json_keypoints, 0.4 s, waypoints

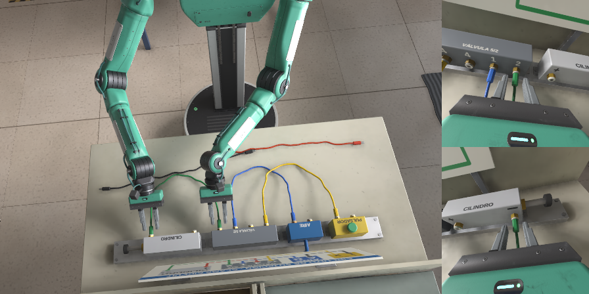R 784 -336 66, 82 3 -57, 3 -100 -1, 33. L 783 -97 66, 82 1 -57, 1 -100 0, 33. Base. Camera 1094 -61 1326, -42 -1 -91, 8 100 -4
{"right": {"points": [685.4, -339.8, 134.7, 783.0, -309.4, 66.5, 784.8, -362.5, 66.1]}, "left": {"points": [684.7, -98.4, 134.4, 783.7, -123.9, 66.2, 783.2, -70.9, 66.2]}, "base": [0.0, 0.0, 0.000]}

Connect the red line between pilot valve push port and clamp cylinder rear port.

{"right": {"points": [618.4, -284.0, 173.3, 719.2, -264.6, 105.7, 714.9, -317.7, 105.1]}, "left": {"points": [612.6, -4.4, 178.9, 714.3, -12.1, 110.3, 704.4, 40.2, 110.4]}, "base": [-0.5, 0.0, 0.000]}
